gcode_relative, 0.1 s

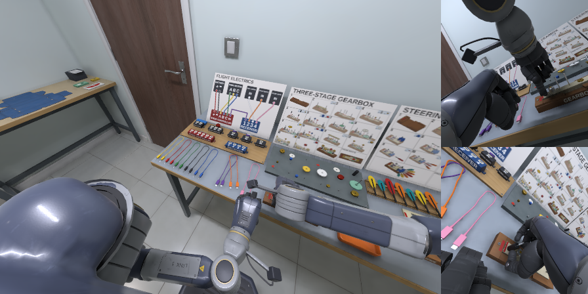R 444 -42 37, 6 -3 -100, 100 -2 6, 11, tips 18 28 107, 18 65 108, 7 43 74, -10 41 66, -22 39 59. L 373 18 70, 76 -7 -65, -65 -10 -75, 0, tips 21 -44 80, 18 -48 125, 6 -43 74, -10 -40 66, -22 -38 60. Base. Camera 106 35 573, 64 31 -70, 43 -90 0

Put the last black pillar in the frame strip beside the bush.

T1 G91 G1 X-0.1 Y0.0 Z8.9 A0.0 B0.0 C0.0 S11.6
